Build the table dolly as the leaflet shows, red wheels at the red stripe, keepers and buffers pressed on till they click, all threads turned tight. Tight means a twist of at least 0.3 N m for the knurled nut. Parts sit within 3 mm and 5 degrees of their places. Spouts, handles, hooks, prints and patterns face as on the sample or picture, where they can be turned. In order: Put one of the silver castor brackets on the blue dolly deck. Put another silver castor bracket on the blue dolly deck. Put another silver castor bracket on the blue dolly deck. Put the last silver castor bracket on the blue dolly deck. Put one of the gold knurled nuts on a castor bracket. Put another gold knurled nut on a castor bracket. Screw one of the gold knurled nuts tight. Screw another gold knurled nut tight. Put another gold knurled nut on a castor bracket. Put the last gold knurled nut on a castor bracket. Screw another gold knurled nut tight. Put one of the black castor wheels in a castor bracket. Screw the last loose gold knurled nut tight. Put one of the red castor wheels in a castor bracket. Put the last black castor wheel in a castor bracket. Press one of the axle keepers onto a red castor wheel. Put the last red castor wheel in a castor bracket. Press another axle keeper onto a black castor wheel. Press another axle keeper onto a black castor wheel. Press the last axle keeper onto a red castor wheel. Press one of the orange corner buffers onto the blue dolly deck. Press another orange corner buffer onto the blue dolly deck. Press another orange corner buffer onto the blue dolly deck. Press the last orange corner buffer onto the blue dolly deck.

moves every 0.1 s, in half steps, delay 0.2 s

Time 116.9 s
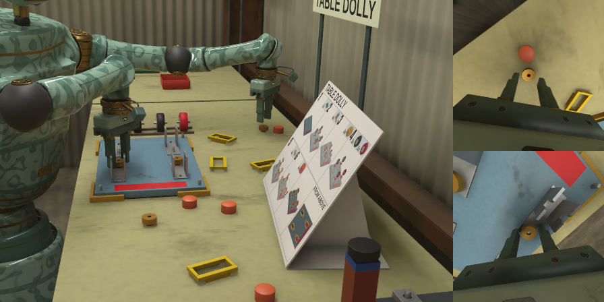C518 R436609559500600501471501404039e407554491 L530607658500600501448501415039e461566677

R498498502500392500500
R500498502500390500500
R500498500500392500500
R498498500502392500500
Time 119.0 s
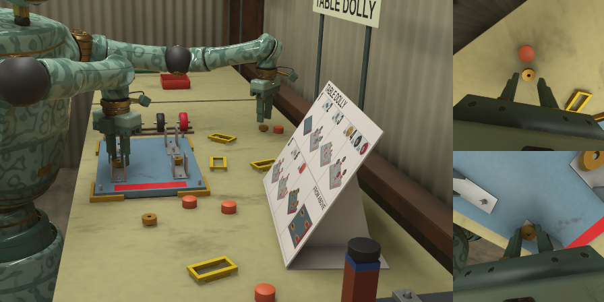C518 R436609559501600500574500433027e407545492 L530607658500600501448501415039e461566677

R498500500500614500500
R496500503502614500500
R496500503502614500500
R496500503502614502500
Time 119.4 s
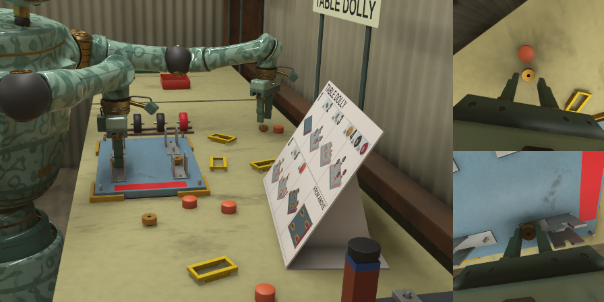C518 R436609558501600500497500400027e407552491 L530607658500600501448501415039e462566677

R496500503502612500500
R496500503502612500500
R497500505502612500500
R497500505502606500500
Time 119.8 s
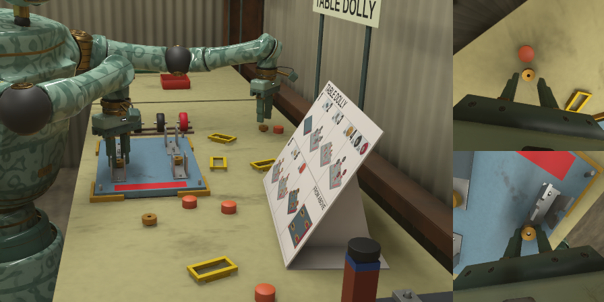C518 R436609558500600500416500446027e407558491 L530607658500600501448501415039e462566677

R499500504502570500500
hold
hold
R500500502502508500500
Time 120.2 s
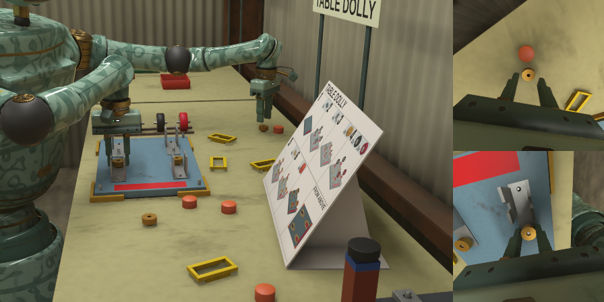C518 R436609558500600500402500481028e407562491 L530607658500600501448501415039e461566677

hold
hold
R500500502500506500511
hold
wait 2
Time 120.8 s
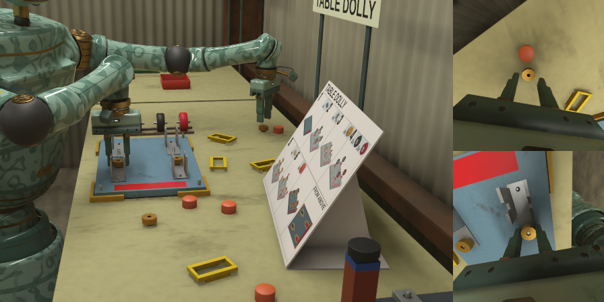C518 R436609559500600501401500483039e407563491 L530607658500600501448501415039e461566677

R498486500
R498462500
R501440494
R505424481
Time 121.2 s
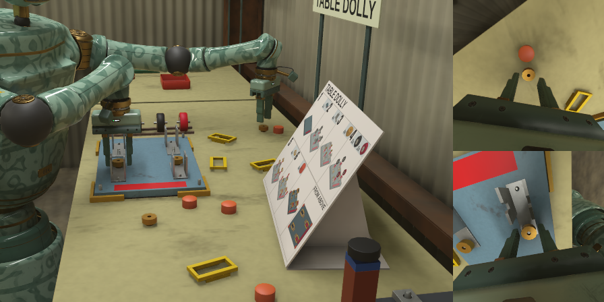C518 R436607559500600501401500484039e408561491 L530607658500600501448501415039e461566677

R516434457
R528462429
R535488412
R538502405
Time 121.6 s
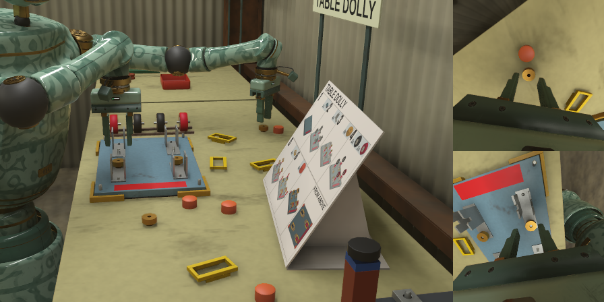C518 R439593552501600501401501484039e404551487 L530607658500600501448501415039e461566677

R538512405
R536516406
R536520406
R537522408
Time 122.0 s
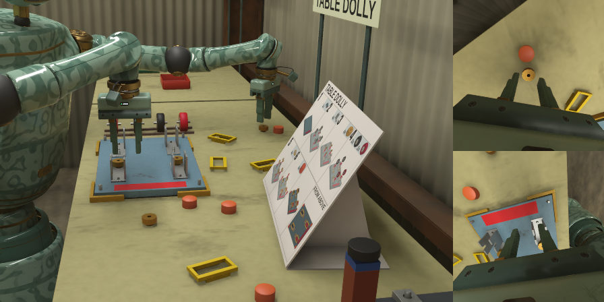C518 R449595528500600501401500484039e395551479 L530607658500600501448501415039e461566677

R537526410
R537526411
R532528418
R528530431
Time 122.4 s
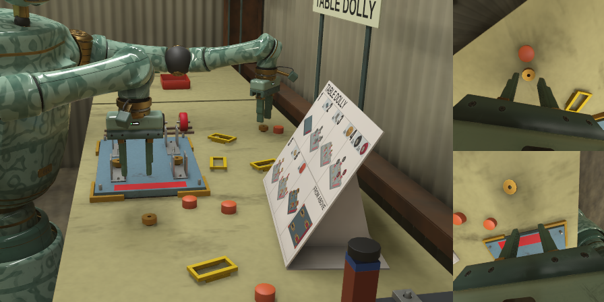C518 R457600508500600501401500484039e391552476 L530607658500600501448501415039e461566677

R521530448
R513528468
R508522483
hold
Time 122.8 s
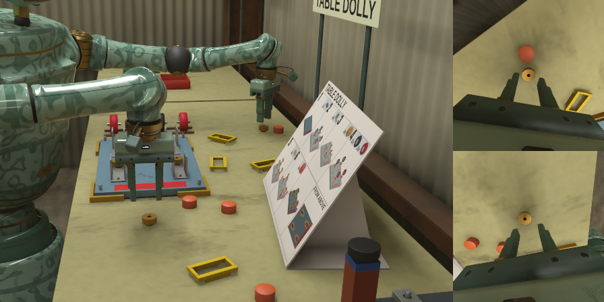C518 R462606497500600501401500484039e392554476 L530607658500600501448501415039e461566677

hold
hold
R500498500
hold
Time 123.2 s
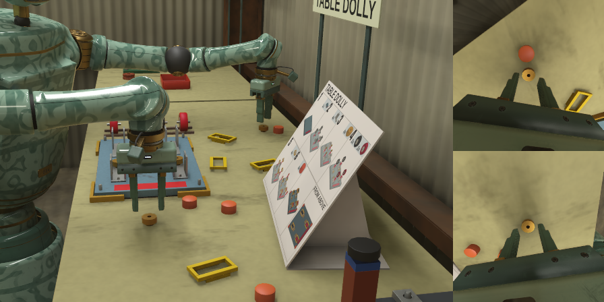C518 R463608495500600500401500484039e392555476 L530607658500600501448501415039e461566677

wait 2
R500514502 L500516500
R502528502 L498530500498500498500
R502526500 L498530500
R500518500 L500520502
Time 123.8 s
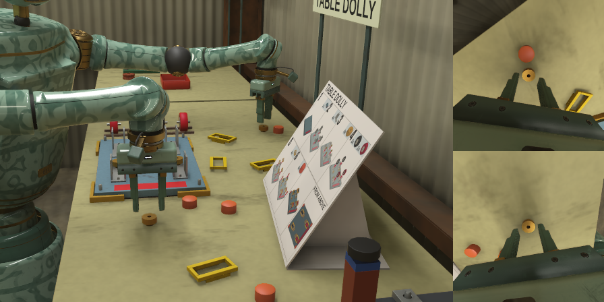C518 R463610495500600500401501484039e392557477 L530610658500600500448500415039e461568677

R498512500 L500512500
R498508500 L498508500
R498504500
hold
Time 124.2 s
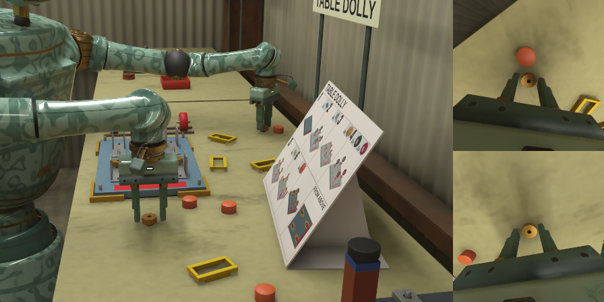C518 R463614495500600500401500484039e392558477 L530614658501600500448500415039e461570678

hold
hold
R500498500500500500461 L500500500500500500461
hold
L498498500
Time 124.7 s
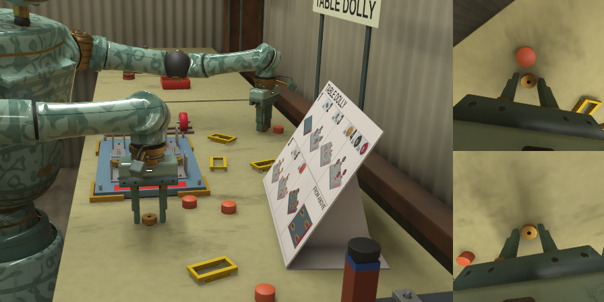C518 R463615495500600500401500484033e392559477 L530614658501600500448500415028e461570678

hold
R495486505500496500500 L493486495500498500500
R487464510500488500500 L484466486500496500500
R484454515500468500500 L469454470500482500500
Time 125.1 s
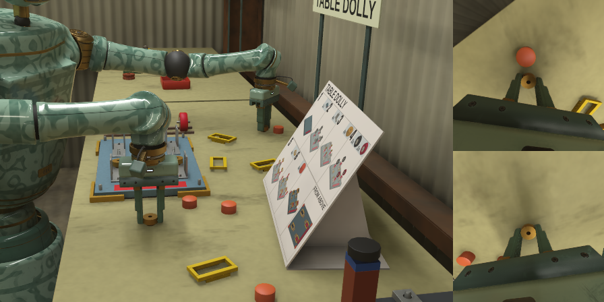C518 R463614495500600500401500484028e392558477 L529614658501600500448500414028e461569678

R483460519500444500500 L452452451500456500500
R481470521500430500500 L442458440500438502500
R481474521500428500500 L440464438498428502500
R481474519500428500500 L440468440498424502500
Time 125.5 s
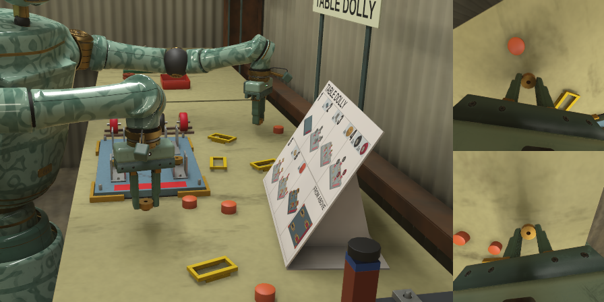C518 R460605499501600500415501447028e390552475 L520604647501600501475501403028e459566683

R481472521500426500500 L438470438498422502500
R481474521500424500500 L440470438498422502500
R481476521500426500500 L440470438498422502500
R481476519500426500500 L440472438498422502500
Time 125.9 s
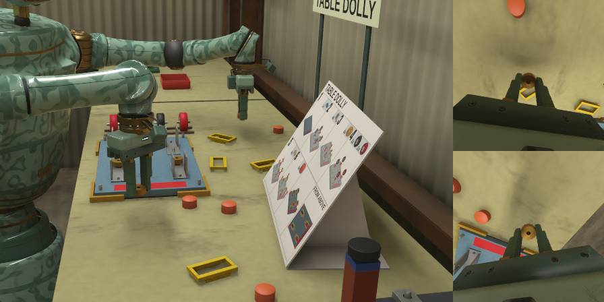C518 R456600504501600500457500410028e388547474 L508598634501600500533500406028e459559685

R479476519500426500500 L440472438498422502500
R479476521500426500500 L440472438500422502500
R481476521500426500500 L440474438500422500500
R481476521500426502500 L440476436498422500500
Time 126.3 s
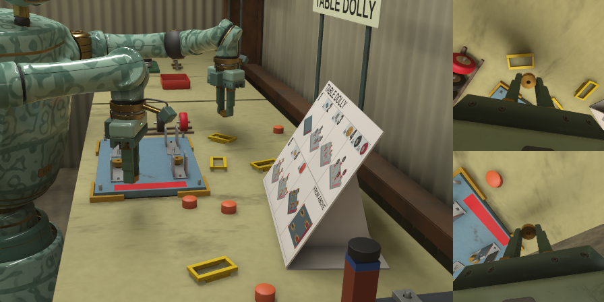C518 R451595508501600500512500401028e386543474 L495592620500600500580500440028e461550682

R479476521500426502500 L440478438498422500500
R479476521500426500500 L440484438500422502500
R479476521500426500500 L438488435498422502500
R481476521500426500500 L440498436498422500500
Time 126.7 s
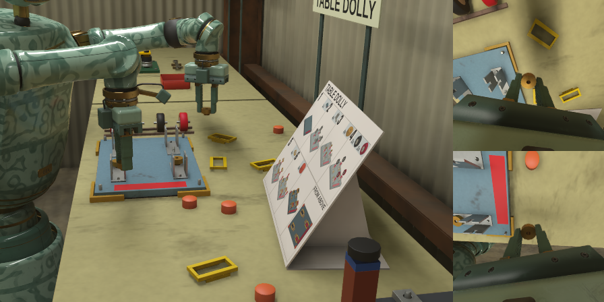C518 R447590513501600500564499423028e385538474 L482588606500600500600500495028e462540674

R481476523500426500500 L440512440500422500500
R479476523500426500500 L450530447500432500500
R477474524500428502500 L461548457498448500500
R478474526500442502500 L474556474498466500500
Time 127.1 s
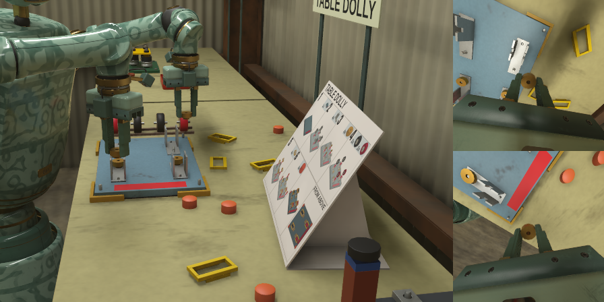C518 R443585518501600499596499471028e383534475 L470591592501600501587499550028e462533663

R478474528500468500500 L486550488498484500500
R483480519500488500500 L495530497
R491490507 L498512500
hold
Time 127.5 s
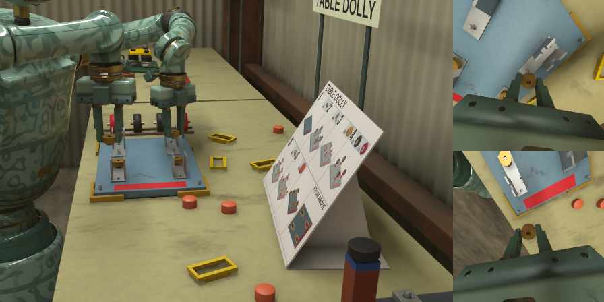C518 R438580522501600499600499499028e382530475 L466602588500600500577500563028e463537660

hold
hold
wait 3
L498506500
R498498502 L496514501502500502500
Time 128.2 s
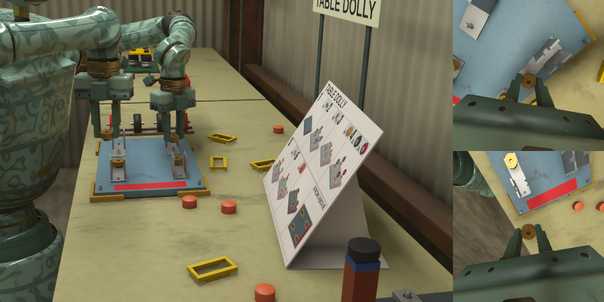C518 R438580523500600499600500499028e382530475 L466602588500600499578500563028e463537660

L498516502
L500512500
L498510500
L498510500
